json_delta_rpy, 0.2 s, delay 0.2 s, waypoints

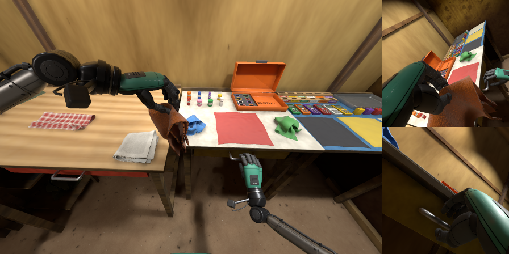R 521 -245 727, 91 -3 -41, 41 0 91, 32, tips 15 23 124, 21 70 125, 4 71 125, -13 71 122, -27 73 109. L 463 58 1063, 20 -38 -90, -41 81 -43, 5, tips 15 -41 122, 19 -62 126, 3 -61 125, -13 -55 123, -28 -56 109. Base. Head 0 32. Camera 165 0 1261, 75 0 -66, 0 -100 0

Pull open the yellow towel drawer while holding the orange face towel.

{"right": {"position": {"x": 7.1, "y": 0.0, "z": -3.4}, "thumb": {"thumb_x": 0.2, "thumb_y": -0.4, "thumb_z": 0.7}, "index": {"index_x": 0.0, "index_y": -0.2, "index_z": 0.0}, "middle": {"middle_x": 0.0, "middle_y": 0.8, "middle_z": 0.2}, "ring": {"ring_x": 0.0, "ring_y": -0.1, "ring_z": 0.0}, "little": {"little_x": -0.9, "little_y": 0.7, "little_z": 0.0}}, "left": {"position": {"x": -0.3, "y": -0.1, "z": 0.5}, "rotation": {"roll": 0.0, "pitch": 0.0, "yaw": 0.1}, "grip": 0.00, "thumb": {"thumb_x": 4.7, "thumb_y": -26.3, "thumb_z": -13.3}, "index": {"index_x": 1.2, "index_y": 20.3, "index_z": -7.9}, "middle": {"middle_x": 1.5, "middle_y": 10.5, "middle_z": -4.2}, "ring": {"ring_x": 0.3, "ring_y": 1.7, "ring_z": -0.7}, "little": {"little_x": 0.0, "little_y": -1.7, "little_z": 0.0}}, "base": {"forward": -0.1, "left": -0.4, "turn_left": 0.0}, "head": {"pan": -0.1, "tilt": 0.1}}
